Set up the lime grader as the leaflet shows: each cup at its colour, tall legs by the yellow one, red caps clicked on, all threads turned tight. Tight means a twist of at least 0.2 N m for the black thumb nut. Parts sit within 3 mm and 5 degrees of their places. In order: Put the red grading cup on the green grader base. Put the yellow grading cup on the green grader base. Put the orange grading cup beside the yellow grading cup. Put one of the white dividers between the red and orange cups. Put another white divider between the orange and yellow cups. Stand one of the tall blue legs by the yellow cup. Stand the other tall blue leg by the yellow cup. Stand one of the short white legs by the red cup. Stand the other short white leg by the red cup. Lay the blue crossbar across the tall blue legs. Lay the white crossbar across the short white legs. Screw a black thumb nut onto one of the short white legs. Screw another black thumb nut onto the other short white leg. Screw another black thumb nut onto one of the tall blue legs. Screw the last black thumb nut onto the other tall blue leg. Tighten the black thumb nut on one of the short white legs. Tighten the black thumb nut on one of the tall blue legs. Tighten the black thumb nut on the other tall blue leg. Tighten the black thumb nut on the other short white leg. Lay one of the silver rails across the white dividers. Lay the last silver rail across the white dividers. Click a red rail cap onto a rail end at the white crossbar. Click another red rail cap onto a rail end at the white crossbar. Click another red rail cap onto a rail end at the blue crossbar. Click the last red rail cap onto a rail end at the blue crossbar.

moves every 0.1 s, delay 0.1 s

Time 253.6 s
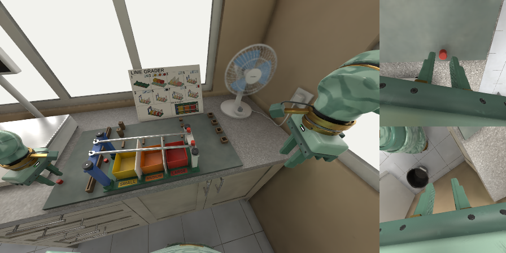C544 R569578297501600500520500598031e630537264 L370624302499600500496500400028e362544235

L500512500
L500508499
hold
hold
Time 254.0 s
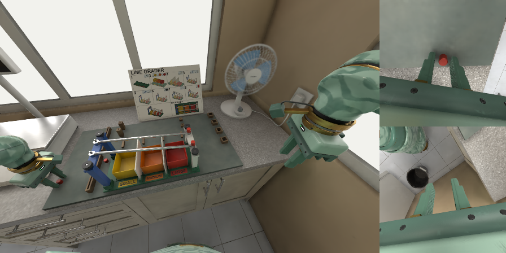C544 R569578297501600500520500598031e630537263 L370629302499600500496500400028e362544237

hold
L500500500500500500472
hold
hold
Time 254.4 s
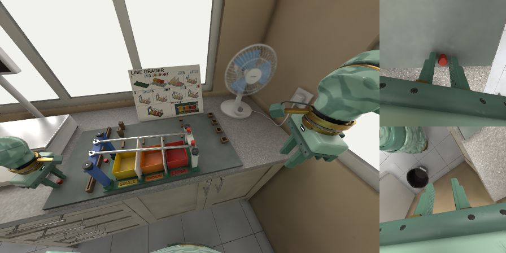C544 R569578297501600500520500598031e630537263 L370629302499600500496500400015e362544237

hold
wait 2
L501490500
L503479500500501500500
L513467501500508500500
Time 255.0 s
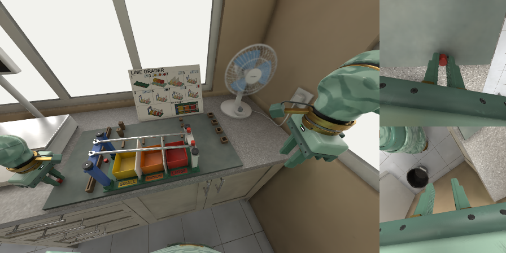C544 R569578297501600500520500598031e630537263 L370627302499600500496500400015e362544237

L526460503500516500500
L538456505500522500500
L544456505499526500500
L547456505499527500500
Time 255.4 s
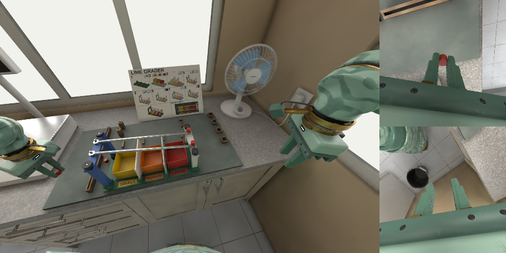C544 R569578297501600500520500598031e630537264 L382610304499600501472501404015e362543235

L547457505499528500500
L547457506499528500500
L548457506499528500500e505484535
Re500497500 L546459505499527499500e508479535
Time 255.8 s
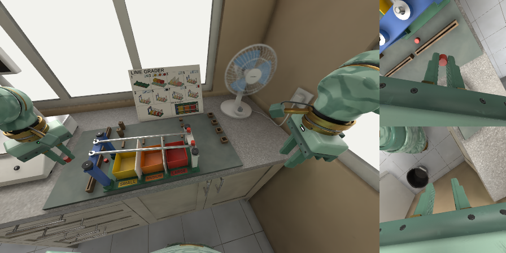C544 R569578297501600500520500598031e630537264 L402591307499600501436500423015e363540244

L543462504499525499500e511478534
L535474503500521500500e509483527
L526489503500515500500
L515503502499509499500
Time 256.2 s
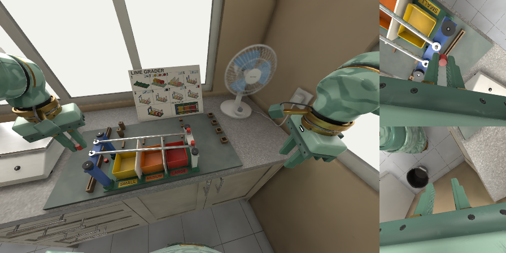C544 R568578297501600500520500598031e630537263 L418579309499600501414500448015e366532257

L506512500500504499500
L501509500
L501503500
L501500500500500500500
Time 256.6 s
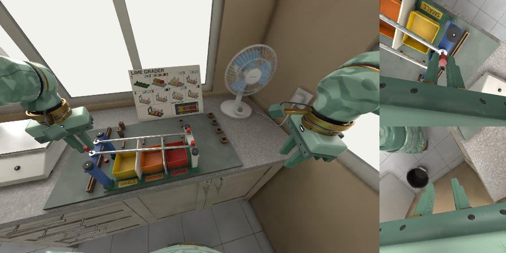C544 R569578297501600500520500598031e630537263 L421582309500600501412500453015e368532260

hold
hold
L500501499
L500503499499500500500
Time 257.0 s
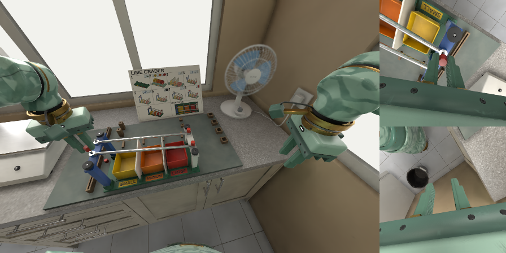C544 R569578297501600500520500598031e630537263 L421582309500600501412500453015e368532260

L500505499
L500508499
L500509499
L500508499
